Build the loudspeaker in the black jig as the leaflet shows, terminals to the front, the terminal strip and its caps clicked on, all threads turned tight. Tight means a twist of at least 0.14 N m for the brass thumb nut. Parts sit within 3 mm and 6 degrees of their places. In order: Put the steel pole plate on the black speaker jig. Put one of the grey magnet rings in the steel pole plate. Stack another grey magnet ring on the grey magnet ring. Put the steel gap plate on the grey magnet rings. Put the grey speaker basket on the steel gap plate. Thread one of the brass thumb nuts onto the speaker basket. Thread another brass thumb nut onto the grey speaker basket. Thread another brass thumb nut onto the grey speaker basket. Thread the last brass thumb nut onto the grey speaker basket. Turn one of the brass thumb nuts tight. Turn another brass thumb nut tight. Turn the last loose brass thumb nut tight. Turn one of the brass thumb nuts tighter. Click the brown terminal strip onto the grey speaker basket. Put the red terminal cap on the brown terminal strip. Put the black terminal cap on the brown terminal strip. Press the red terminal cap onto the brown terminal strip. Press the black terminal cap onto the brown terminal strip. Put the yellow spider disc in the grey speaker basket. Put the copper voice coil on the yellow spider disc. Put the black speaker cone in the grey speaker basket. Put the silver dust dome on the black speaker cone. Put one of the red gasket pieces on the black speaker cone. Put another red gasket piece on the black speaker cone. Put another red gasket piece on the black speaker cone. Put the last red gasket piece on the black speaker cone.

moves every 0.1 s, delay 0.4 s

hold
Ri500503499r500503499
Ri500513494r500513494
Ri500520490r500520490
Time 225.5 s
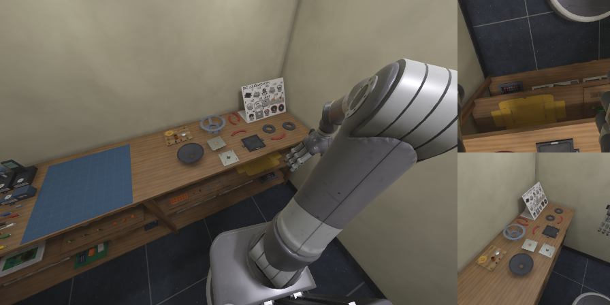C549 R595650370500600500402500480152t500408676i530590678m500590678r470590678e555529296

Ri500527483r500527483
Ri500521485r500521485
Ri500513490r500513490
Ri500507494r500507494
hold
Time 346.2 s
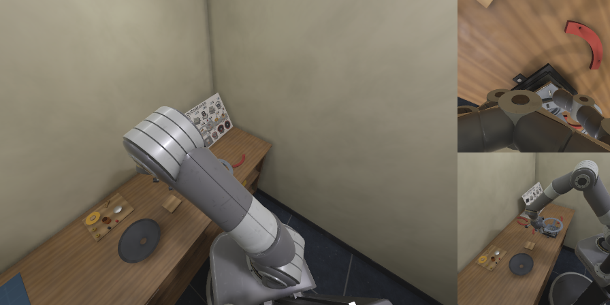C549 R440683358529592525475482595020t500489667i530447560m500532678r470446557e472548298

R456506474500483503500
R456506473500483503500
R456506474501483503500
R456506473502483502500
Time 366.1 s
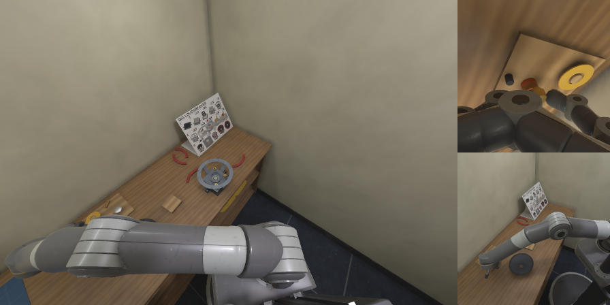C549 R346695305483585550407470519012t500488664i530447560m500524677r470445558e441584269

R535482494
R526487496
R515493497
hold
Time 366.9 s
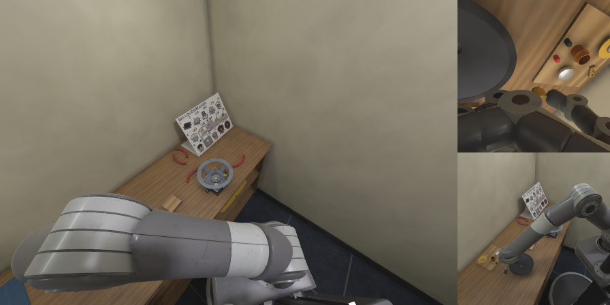C549 R372682300483585550407470519012t500488664i530447560m500524677r470445558e457557265

B485500486
B471501472
R501499499 B459502459
B449502450
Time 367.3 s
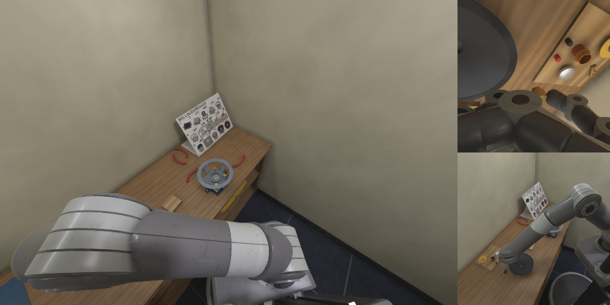C549 R372682300484585550406471520012t500488664i530447560m500524677r470445558e457557265

B443503445
B441503441
B442503444
R500500501 B448503449
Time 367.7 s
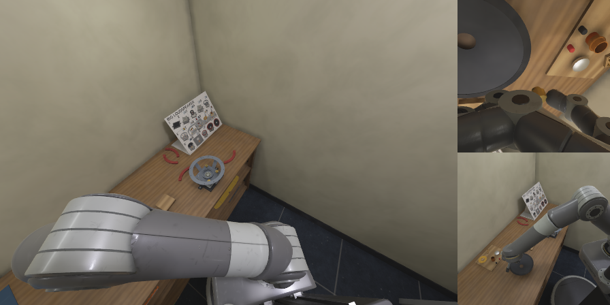C549 R372682300484585550406471520012t500488664i530447560m500524677r470445558e457558265

B457502458
R500500501 B469501472
B483501485
R499500499 B497500494
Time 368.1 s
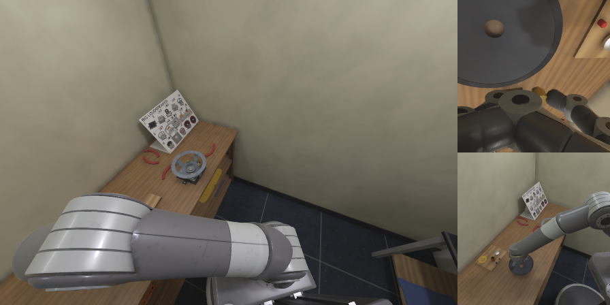C549 R372682301484585550407470520012t500488664i530447560m500524677r470445558e456557267

B510500495
B520500490
B529500484
B538500479
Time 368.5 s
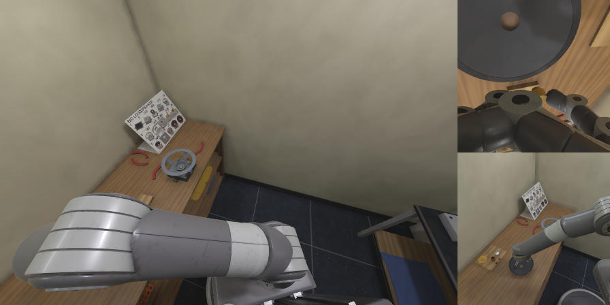C549 R372682300484585550407470520012t500488664i530447560m500524677r470445558e457557266

R501500502 B546499475
B553499472
B559498471
R500500500 B564498469
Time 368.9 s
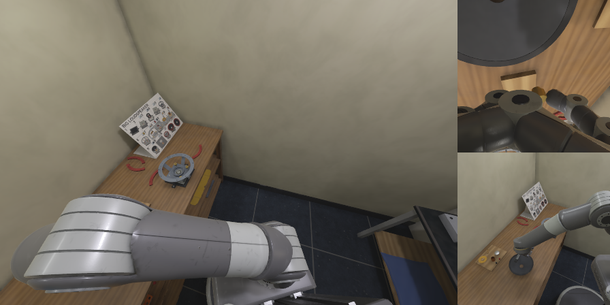C549 R372682300484585550406470520012t500488664i530447560m500524677r470445558e457558263

R500500502 B566498468
B567498468
B568498467
B566498468
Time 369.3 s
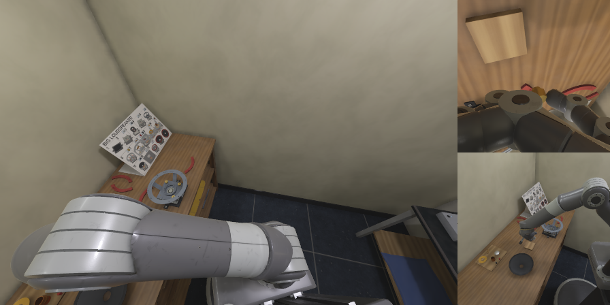C549 R372682300484585550407471520012t500488664i530447560m500524677r470445558e457557266

B562498470
B557498473
B552499476
B545499479
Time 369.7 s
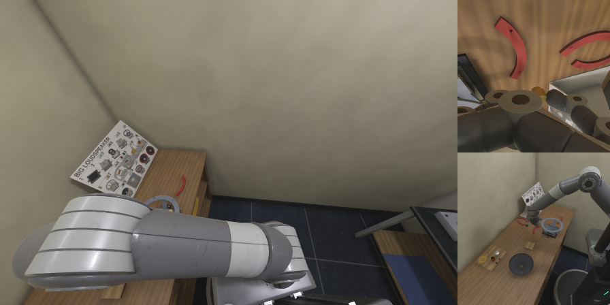C549 R372682300484585550406471520012t500488664i530447560m500524677r470445558e457557265

B537499482
R500499498 B527499487
B517500493
B507500497
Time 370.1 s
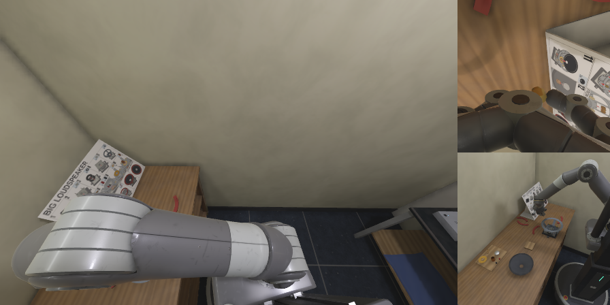C549 R372682300484585550406471520012t500488664i530447560m500524677r470445558e457557265

hold
hold
hold
hold
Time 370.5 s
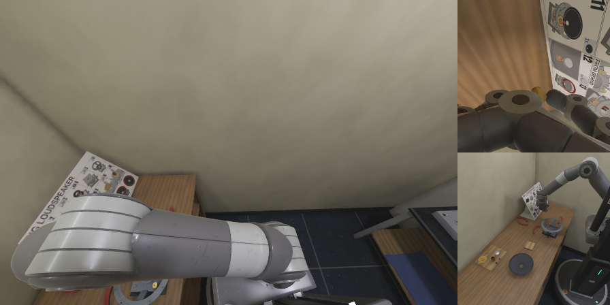C549 R372682300484585550406471520012t500488664i530447560m500524677r470445558e457557265

R506499495498492497500
R512497490495483493500
R517496488493476491500
R520496486492470490500
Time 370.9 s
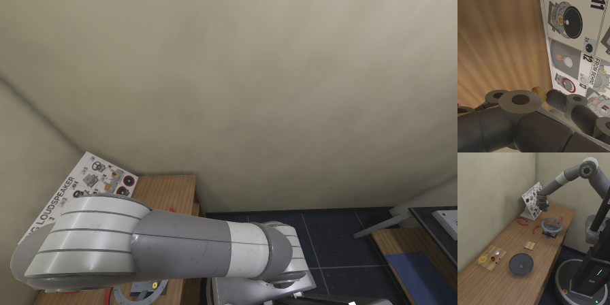C549 R372682300484585550406471518012t500488664i530447560m500524677r470445558e457558265

R522496484492467491500
R522496483492467493500
R522496483492466494500
R522496484492466496500
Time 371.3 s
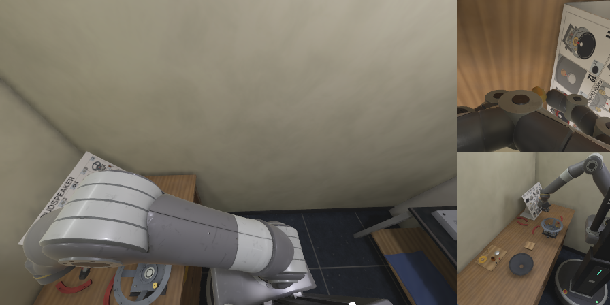C549 R379681293479592533403485482012t500488664i530447560m500524677r470445558e464550274

R522497485492466498500
R521497484493466500500
R520497484493467502500
R520498485494468503500
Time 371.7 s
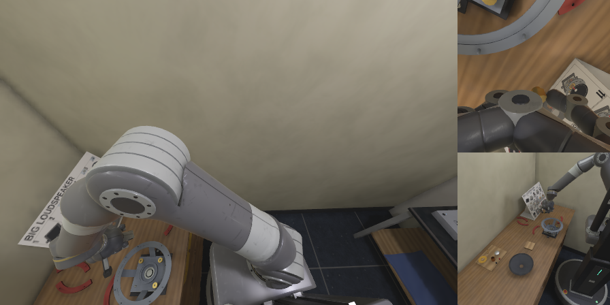C549 R388679286475596514419487443012t500488664i530447560m500524677r470445558e474543287

R520498486494469505500
R520498485494469506500
R520498485495468508500
R521498484495468511500
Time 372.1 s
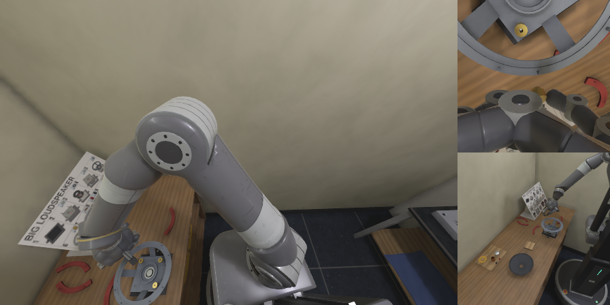C549 R397678278470595490462479410012t500488664i530447560m500524677r470445558e483541302

R521500484494468513500
R521505484495468515500
R515516485496475513500
R505530487497488507500
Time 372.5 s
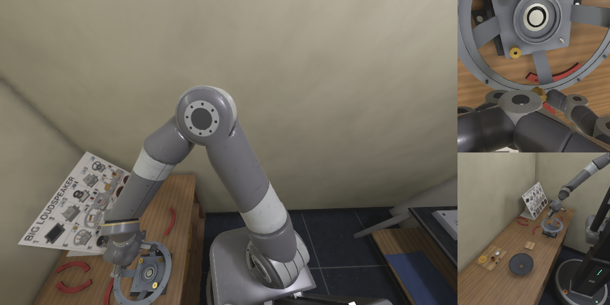C549 R406677270467590470511472405012t500488664i530447560m500524677r470445558e492547322

R496534486
R490528483
R490522483500500500500
R491518486
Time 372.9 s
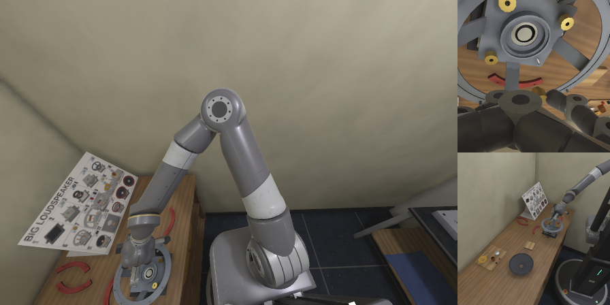C549 R411684264465583456542472414012t500488664i530447560m500524677r470445558e494560337

R494513492
R498506497
hold
hold
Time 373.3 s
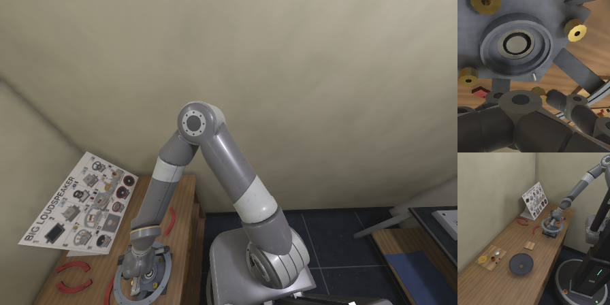C549 R407695258466583455543471414012t500488664i530447560m500524677r470445558e480563331

hold
R500501500
R500503499
R499503499
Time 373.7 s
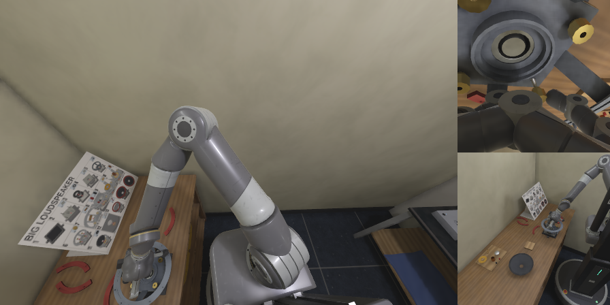C549 R406697257465583456542471414012t500488664i530447560m500524677r470445558e478563329

R499502499
R499501499
R499501499
R500502499
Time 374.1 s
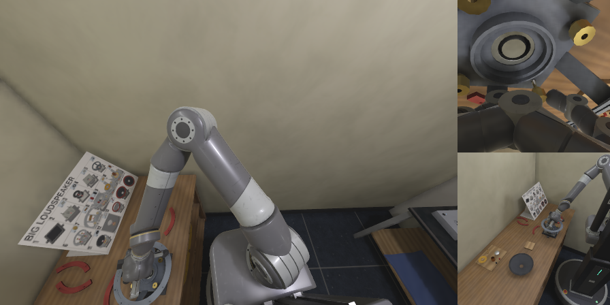C549 R406698257465583456542472414012t500488664i530447560m500524677r470445558e477564328

R501503500
hold
hold
hold
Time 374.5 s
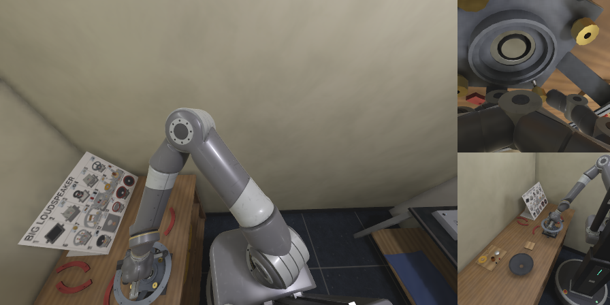C549 R406698256465583456542472414012t500488664i530447560m500524677r470445558e476564328

Rt500504499i500500499m500502499
Rt500506498i500500499
Rt500506497i500501500m500502499
Rt500505498i500501500m500503500
Rm500503500
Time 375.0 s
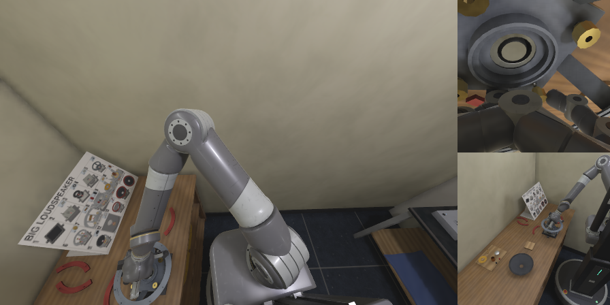C549 R406699256465583456542472414012t500489664i530447560m500525677r470445558e476564328

Rt500502499m500504500
Rt500499499i500500499r500500499
Rt500497500r500500499
Rt500497500r500501500
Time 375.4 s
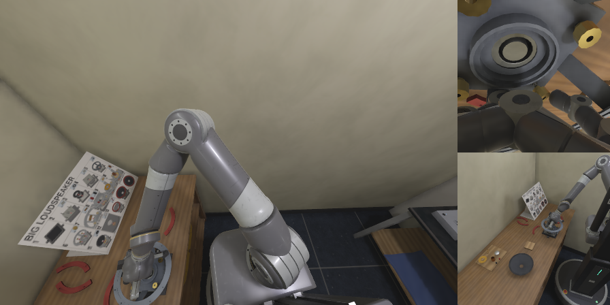C549 R406699256465583456542472414014t500492663i530447561m500529676r470445558e476564328

Rm500501501r500501500
Rt500499501
Rt500501501
hold
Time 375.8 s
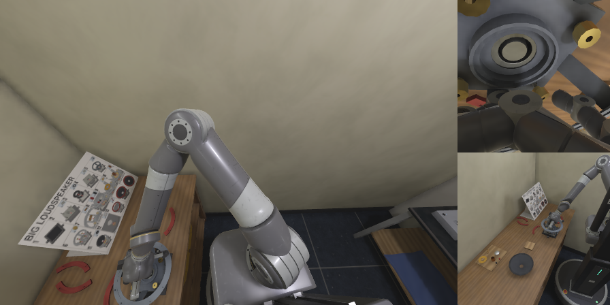C549 R406699256465583456542472414017t500490663i530447560m500531676r470445558e476564328

Rt500502503
R501495502t500504502
R502489504t500505500
R507482508t500504497
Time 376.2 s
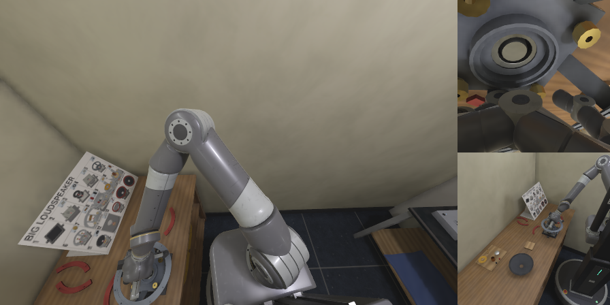C549 R406699256465583456542472414019t500489664i530447560m500532677r470445558e476564328

R513477511t500499500
R513470510t500497501
R509466507t500496502m500501501
R504471504
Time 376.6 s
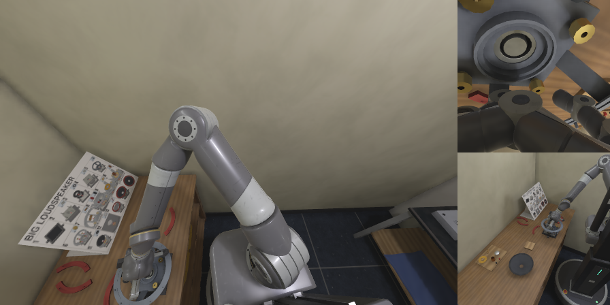C549 R407694258465583456542472414015t500493665i530447560m500532677r470446558e481562331

R501479501t500498501
R500489499
R500496499
hold
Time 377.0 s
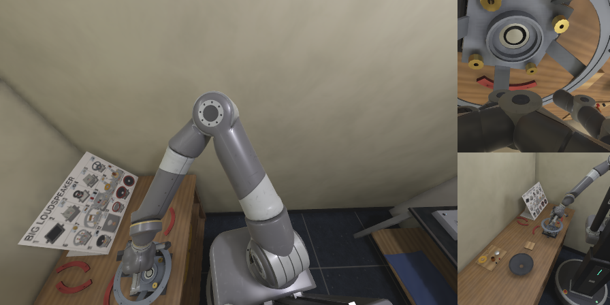C549 R411681262465583456542472414019t500490666i530447560m500533678r470446558e494558336

hold
Rt500509499m500510500
Rt500524487m500518502
Rt500524487m500518501
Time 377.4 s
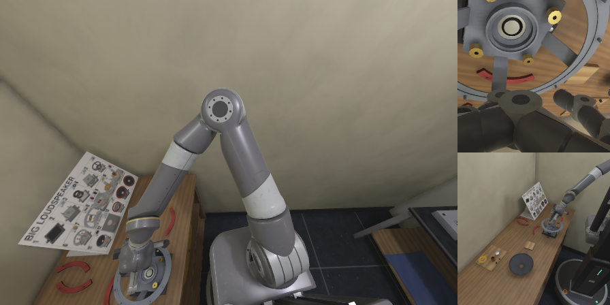C549 R412678262465583456542472414020t500489666i530447560m500533678r470446558e497557337

Rt500523485m500519500
Rt500521483m500519499
Rt500517484m500515499
Rt500511487m500511500
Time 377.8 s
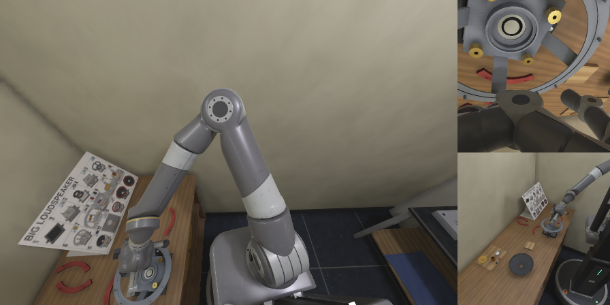C549 R411678262465583456542472414018t500507658i530447560m500548680r470446558e497558337

Rt500506490m500508500
Rt500503492m500507500
Rt500502493m500507500
Rt500501494m500506500
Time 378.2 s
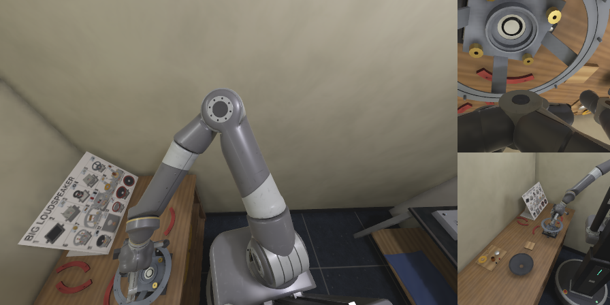C549 R411678262465583456542472414016t500528641i530447560m500568679r470446558e497558337

Rt500500495m500506500
R500500501501500499500t500500495m500506500e498497496
R502499503504500493500t500500495m500506500e494490487
R504497505509501487500m500506499e489484478
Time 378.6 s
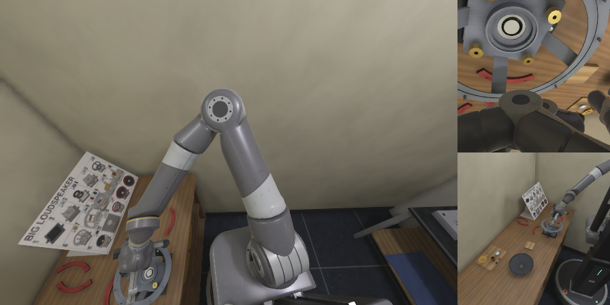C549 R411678262465583456542472414023t500530632i530447560m500577679r470446558e497558337

R505495507514502481500t500500498e481481467
R507494509518503476500t500499497e473482458
R507494509520504474500t500499497e467488456
R507494508521504474500t500499499
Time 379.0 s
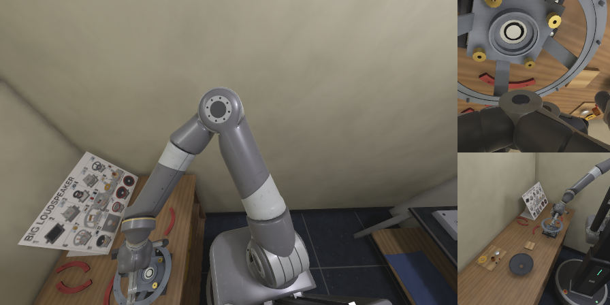C549 R413678263474588461539473412031t500530625i530447560m500584679r470446558e494554332

R507494509521504474500t500500501
R507495509521503475500t500501501
R506496507518503480500t500500498
R504497505513502486500t500499498
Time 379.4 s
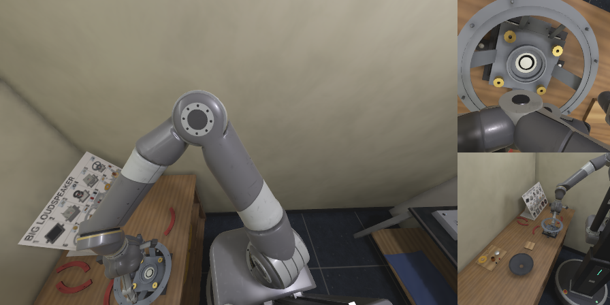C549 R417675268511599491525488404033t500529623i530447560m500586678r470446558e481549315

R503499503508501492500t500500499
Rt500500502
Rt500501502
Rt500500499
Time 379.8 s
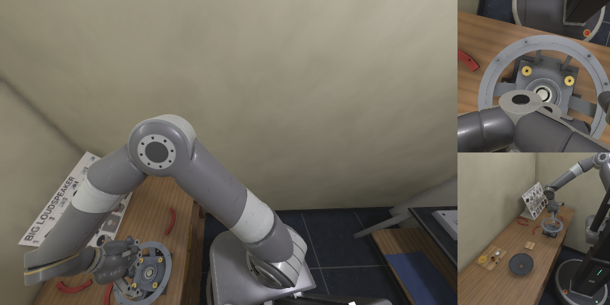C549 R420674272536593511520504402033t500530622i530447560m500586678r470446558e468553303

hold
Rt500500499
Rt500500502
R500500501t500500502
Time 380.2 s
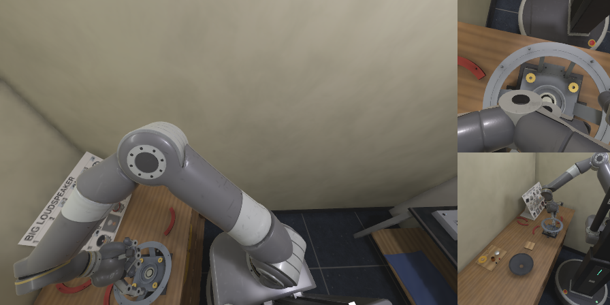C549 R420674272537592513520505402032t500530623i530447560m500586678r470446558e466554301

Rt500499499
Rt500499498
Rt500500499
Rt500501502
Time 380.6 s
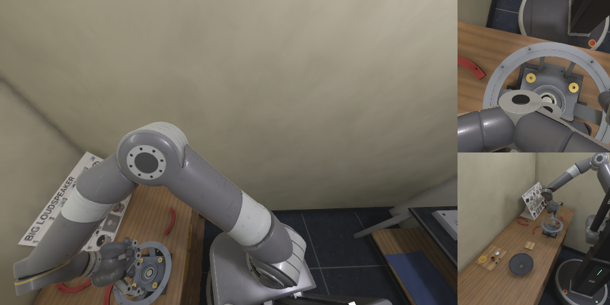C549 R420674272537592513520505402033t500530623i530447560m500586678r470446558e466554301

R501505500t500501502
R501514500t500500499
R501523500t500499498
R503529500t500499500
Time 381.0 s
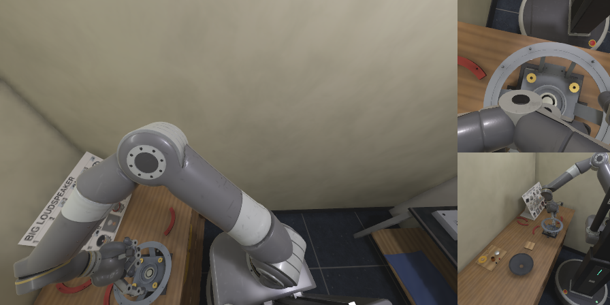C549 R420674272537592513520505402033t500529622i530447560m500586678r470446558e466554301

R507528500t500500502
R510523501t500501502
R511519502t500500499
R510516501
